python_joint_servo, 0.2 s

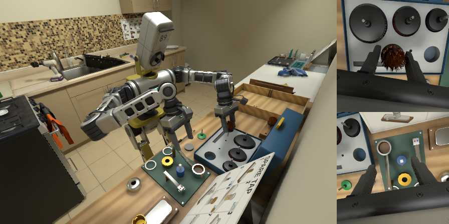R joints 97 41 -71 100 -97 100 -129, 496 -169 199, 34 4 -94, 12 -99 0, 68. L joints 89 29 -74 93 73 -95 56, 528 105 130, 33 -3 -94, -9 -100 0, 46. Torso joints 354. Base. Camera 810 -479 622, -66 52 -55, 65 76 -6
right.servo_j([1.687, 0.713, -1.232, 1.752, -1.690, 1.750, -2.258])
right.gripper.move(0.068)
left.servo_j([1.550, 0.512, -1.286, 1.630, 1.279, -1.661, 0.971])
left.gripper.move(0.046)
torso.move(0.354)
base.move(0.000, 0.000, 0.000)

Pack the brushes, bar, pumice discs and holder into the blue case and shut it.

right.servo_j([1.692, 0.711, -1.230, 1.748, -1.686, 1.754, -2.259])
left.servo_j([1.546, 0.429, -1.318, 1.585, 1.278, -1.592, 0.869])
left.gripper.move(0.036)
torso.move(0.352)
